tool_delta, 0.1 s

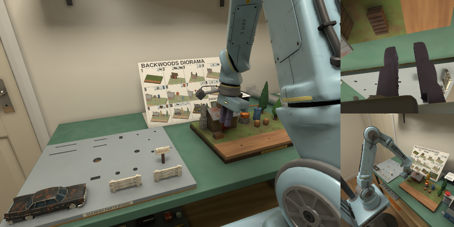R 168 261 550, -11 99 -4, 32 0 -95, 18. Base. Camera 370, -1 39 92, 100 3 0

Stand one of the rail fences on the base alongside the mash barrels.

R448512504500499501500
